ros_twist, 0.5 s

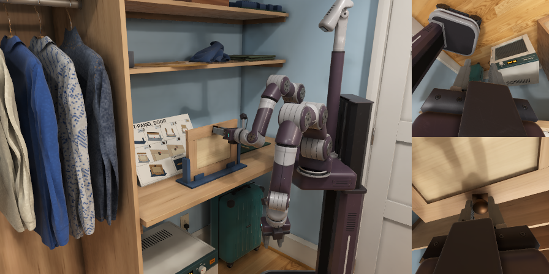R 440 -88 1118, 71 -70 -1, 70 70 13, 32. L 249 383 816, -3 -33 -94, 99 8 -6, 40. Base. Camera 466 1409 1514, 2 -96 -28, -100 -2 -1

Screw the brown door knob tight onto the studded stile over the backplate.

right_twist: {linear: {x: -0.002, y: 0.001, z: 0.003}, angular: {x: -0.99, y: 0.96, z: 0.01}}
right_gripper: {position: 0.042}
left_twist: {linear: {x: 0.000, y: 0.000, z: 0.000}, angular: {x: 0.00, y: 0.00, z: 0.00}}
left_gripper: {position: 0.040}
cmd_vel: {linear: {x: 0.000, y: 0.000}, angular: {z: 0.000}}
